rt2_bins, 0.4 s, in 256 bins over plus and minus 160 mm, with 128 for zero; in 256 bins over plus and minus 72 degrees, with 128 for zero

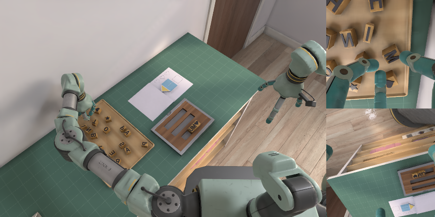R 423 -179 307, 0 0 -100, 0 100 0, 142, tips 0 -82 147, 71 41 147, -71 41 147. L 515 590 58, 0 0 -100, 31 95 0, 26, tips 0 40 146, 10 -6 147, -10 -6 146. Base. Camera -81 235 1046, 54 0 -84, 1 -100 1

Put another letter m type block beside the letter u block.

0 128 128 128 128 128 128 0 128 128 128 128 128 128 128 128 128 128 129 128 128 128 128 209 128 128 128 128 128 128 128 128 128 128 128 128
